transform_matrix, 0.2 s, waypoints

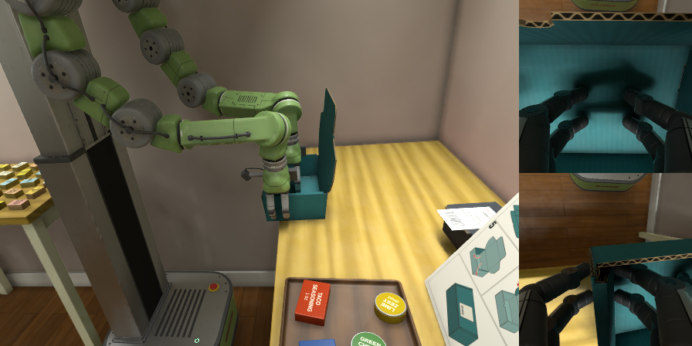R 491 -117 28, 0 16 -99, -2 99 16, 22, tips 18 -22 144, 18 16 144, -18 17 144, -18 -21 144. L 519 30 18, 1 0 -100, -3 100 0, 40, tips 18 28 146, 18 -28 147, -18 -28 147, -18 29 147. Base. Camera 575 -866 521, -15 88 -44, 99 12 -10
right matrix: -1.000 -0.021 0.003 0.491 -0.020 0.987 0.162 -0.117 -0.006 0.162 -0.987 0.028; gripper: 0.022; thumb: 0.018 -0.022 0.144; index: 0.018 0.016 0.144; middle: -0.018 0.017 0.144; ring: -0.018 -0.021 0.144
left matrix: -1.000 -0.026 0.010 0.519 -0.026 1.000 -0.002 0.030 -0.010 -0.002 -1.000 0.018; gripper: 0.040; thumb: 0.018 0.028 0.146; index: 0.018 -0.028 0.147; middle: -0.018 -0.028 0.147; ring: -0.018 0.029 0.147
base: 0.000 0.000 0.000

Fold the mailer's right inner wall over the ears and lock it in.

right matrix: -1.000 -0.023 -0.003 0.491 -0.023 0.985 0.170 -0.118 -0.001 0.171 -0.985 0.025; gripper: 0.000; thumb: 0.018 -0.006 0.140; index: 0.018 0.001 0.139; middle: -0.018 0.001 0.138; ring: -0.018 0.002 0.137
left matrix: -1.000 -0.021 0.002 0.514 -0.021 1.000 -0.009 0.033 -0.002 -0.009 -1.000 0.007; gripper: 0.041; thumb: 0.019 0.029 0.147; index: 0.018 -0.028 0.149; middle: -0.018 -0.029 0.147; ring: -0.018 0.024 0.147
base: 0.001 0.000 0.001
